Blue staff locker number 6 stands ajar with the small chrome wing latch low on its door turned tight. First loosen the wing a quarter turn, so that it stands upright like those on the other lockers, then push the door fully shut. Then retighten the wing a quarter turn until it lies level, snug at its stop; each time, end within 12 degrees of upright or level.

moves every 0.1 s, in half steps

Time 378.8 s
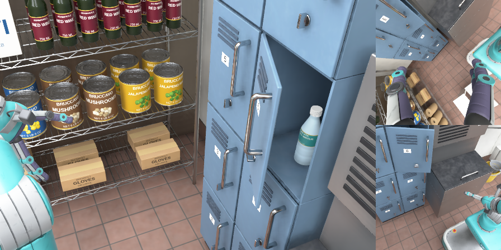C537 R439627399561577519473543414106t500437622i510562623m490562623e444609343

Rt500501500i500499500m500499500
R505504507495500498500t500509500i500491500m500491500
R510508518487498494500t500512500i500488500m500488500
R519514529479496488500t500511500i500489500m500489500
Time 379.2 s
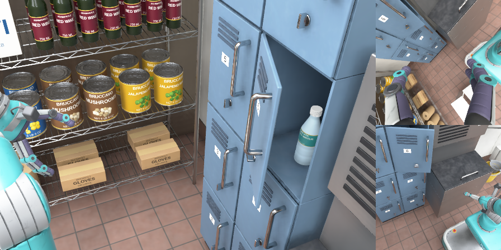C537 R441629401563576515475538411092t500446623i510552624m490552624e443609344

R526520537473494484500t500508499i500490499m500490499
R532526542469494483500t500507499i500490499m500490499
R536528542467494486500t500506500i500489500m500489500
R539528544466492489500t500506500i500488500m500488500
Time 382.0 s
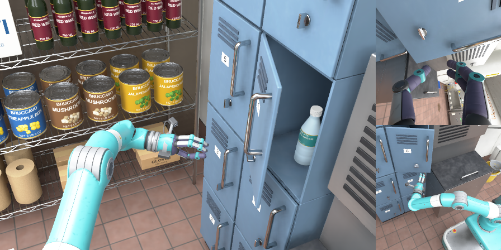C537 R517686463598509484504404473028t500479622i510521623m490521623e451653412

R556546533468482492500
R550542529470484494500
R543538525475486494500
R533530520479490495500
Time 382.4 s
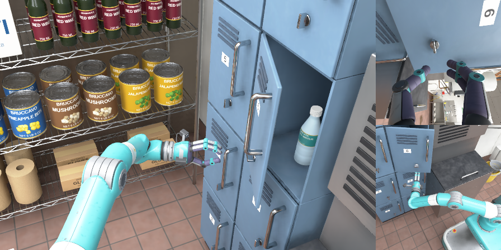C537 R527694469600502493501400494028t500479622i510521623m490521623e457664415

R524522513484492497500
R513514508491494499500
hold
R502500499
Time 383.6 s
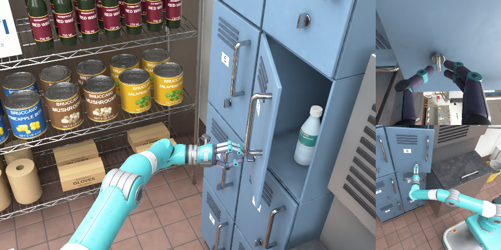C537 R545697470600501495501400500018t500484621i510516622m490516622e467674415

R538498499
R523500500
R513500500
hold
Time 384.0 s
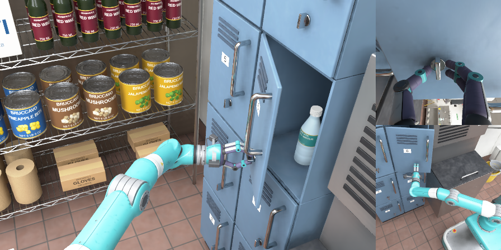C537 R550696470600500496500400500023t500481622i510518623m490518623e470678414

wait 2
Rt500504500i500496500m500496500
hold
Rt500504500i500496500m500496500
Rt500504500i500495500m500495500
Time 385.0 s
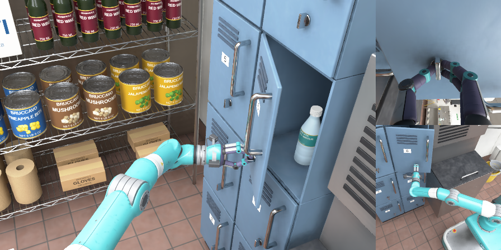C537 R550696470600500496500400500007t500489622i510510623m490510623e470677414

Rt500499500i500495500m500495500
Rt500505498i500496498m500496498
Rt500516492i500489494m500489494
Rt500525485i500482490m500482490
Rt500526484i500481490m500481490
Ri500481490m500481490
Rt500524485
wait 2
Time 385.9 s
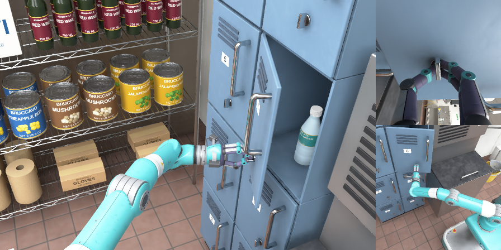C537 R550697470600500496500400500002t500491621i510508622m490507622e470678414

R500500500478500499500
R500500500448500502500
R500500500420500503500
R500500500399500504500
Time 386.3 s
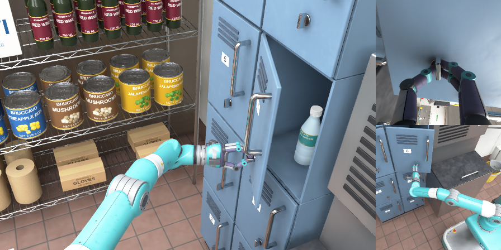C537 R550696470600500496501406533002t500491621i510508623m490507622e470678414

R500500500389500503500
R500500500387500504500
R500500500387500504500
R500500500389500503500
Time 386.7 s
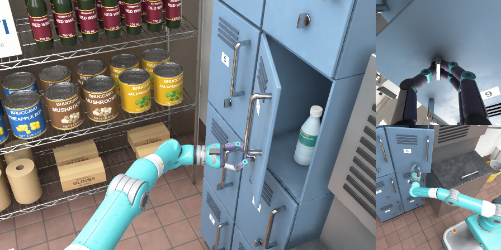C537 R550696470600500496503459591002t500491621i510508623m490507622e470678414

R500500500401500503500
R499500498423502504500
R499500498452502502500
R499500498479500501500i500479489
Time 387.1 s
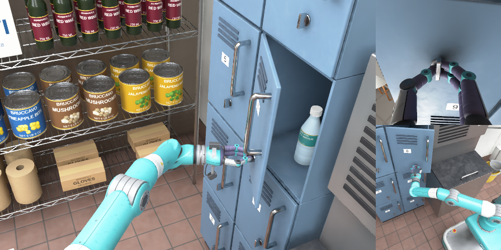C537 R550696470600500496504515599002t500491621i510509623m490506622e470678414

R499500498494500500500
hold
R502500499
R509500497500496500500
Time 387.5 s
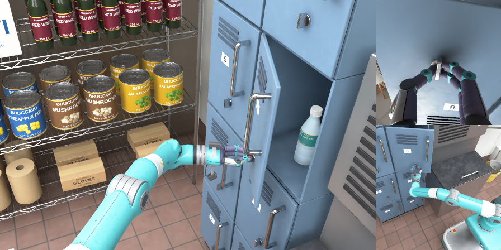C537 R550696470600500496504517598002t500491621i510509623m490506622e470678414

R521500495500486500500
R537500496500476500500
R549500495500468500500i500477488m500483491
R556500497500464500500
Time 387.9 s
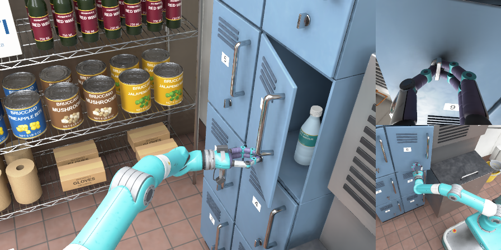C537 R557696470599499512488517598002t500491621i510509623m490506622e474668410

R558500501498462501500
R552500503498466501500
R542500504498472501500
R531500504500480500500
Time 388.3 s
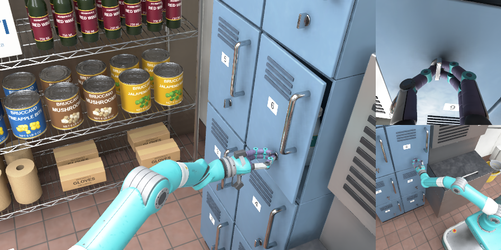C537 R567696471593500536464517592002t500491621i510509623m490506622e483663404

R522502503500486500500
R511502500500492500500
R511502500
hold
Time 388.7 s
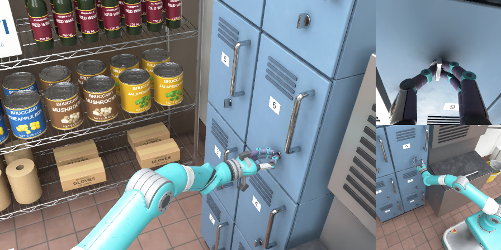C537 R569696472590500543458517589002t500492621i510509623m490506622e485662402

hold
R511500500531500515500
R511500500562500531500
R511500500584500540500
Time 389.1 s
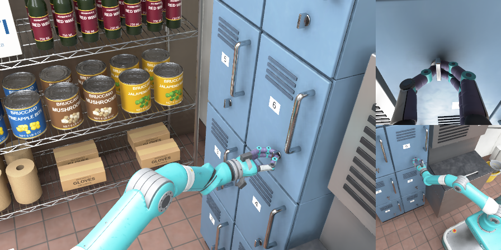C537 R569696471590500543457493590002t500492621i510508622m490508622e485662402

R511500502597502546500
R510500503603502551500
R510500503605502550500t500522487i500479489m500480490
R510500503605502550500
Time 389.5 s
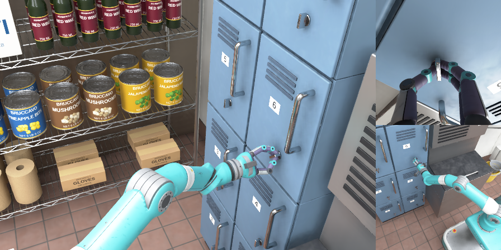C537 R569696471590500543472424559002t500492621i510508622m490508622e485662402

R510500503602500549500
R510500503592500544500
R510500503579500538500
R510500503559500528500
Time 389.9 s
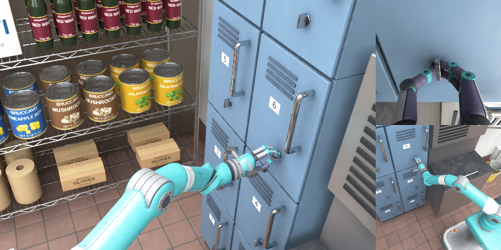C537 R569697471590500543501400498002t500492621i510507622m490508622e485662402

R511500502538500518500
R511500502520502510500
Rt500523486i500482489
hold
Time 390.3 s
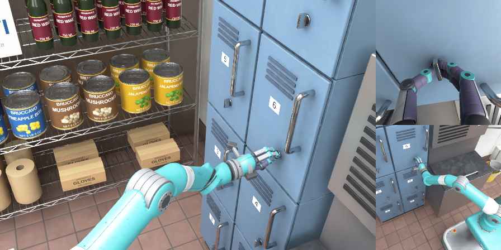C537 R569696471590500543509402481002t500491621i510506622m490509622e485662402

R510500503503500501500
hold
Rt500518490i500487493m500483492
Rt500506497i500495498m500494498
Rt500499500i500501500m500501500
Rt500498500i500502500m500502500
Rt500497500i500503500m500503501
Rt500496500i500504500m500504501
Rt500493501i500509500m500507501
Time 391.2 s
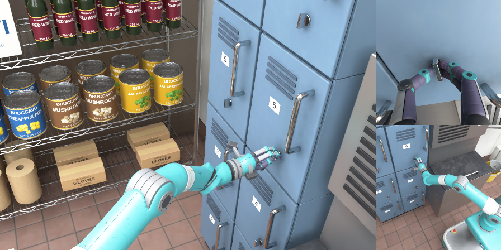C537 R569696471590500543509402480007t500488621i510508622m490511622e485662402

Rt500492502i500510501m500508502
Rt500491502i500511501m500509502
Rt500496501i500510502m500509503
R504498501t500496500i500513502m500514503
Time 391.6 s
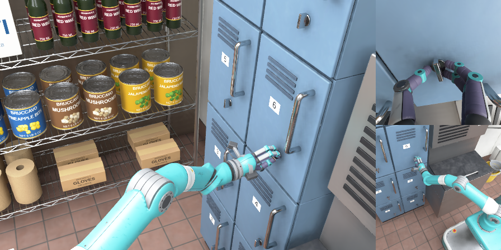C537 R570697472590500543510402480021t500480622i510518622m490513621e485663402

R488498491t500495500i500507501m500519503
R469498483501500502500t500496500i500502500
R441498472498500507500t500494500i500502500m500506500
R424496465494500513500t500496500m500499499
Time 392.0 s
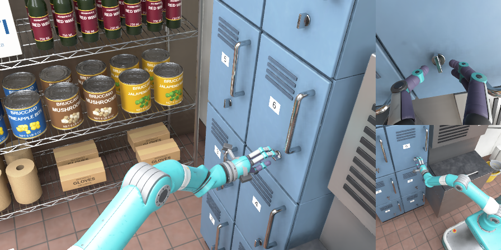C537 R563697468590502543512403481037t500476622i510525623m490530624e482655401

R418496461491500516500
R418498461491500518500m500497500
R434498468491502518500
R450498478493502517500m500499500
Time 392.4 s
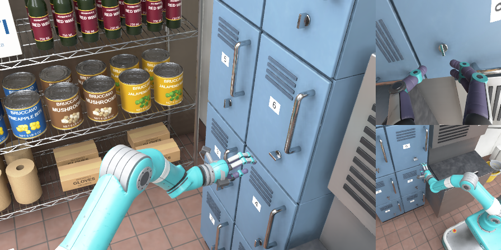C537 R547696460589516543524404487039t500473622i510526623m490527623e473640397

R473500488495502510500
hold
hold
hold
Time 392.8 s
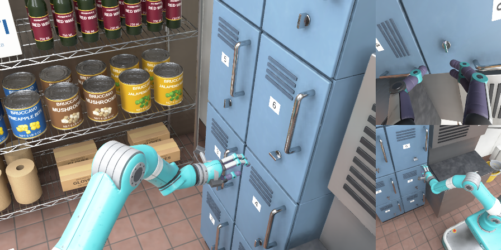C537 R543697459589521542528405488039t500473622i510526623m490526623e471637396

hold
hold
hold
hold
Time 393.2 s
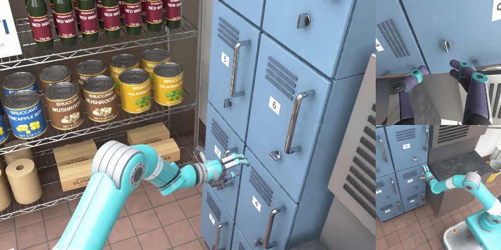C537 R543697459589521542528405488039t500473622i510526623m490526623e471637396

hold
hold
hold
hold
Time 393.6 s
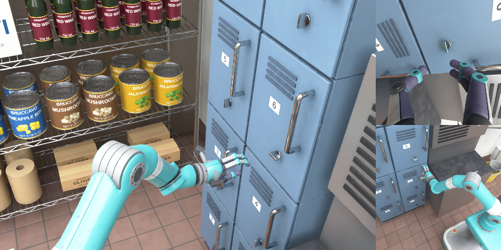C537 R543697459589521542528405488039t500473622i510526623m490526623e471637396

done
